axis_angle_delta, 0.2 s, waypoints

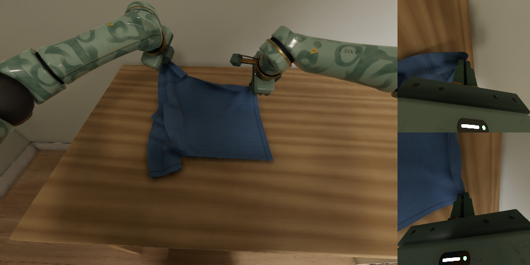R 708 -154 875, 57 0 -82, 82 0 57, 4. L 772 147 930, 72 0 -69, 64 -37 67, 4. Base. Head 3 50. Camera 219 4 1206, 64 3 -77, 5 -100 0

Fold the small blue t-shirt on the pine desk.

right position: 0.0 0.0 -0.1; gripper: 0.2
left position: 0.1 0.0 -0.1; rotation: 0.54 -0.70 -0.47 0.1; gripper: 0.1
base: 0.0 0.0 0.0
head: -0.2 -0.1
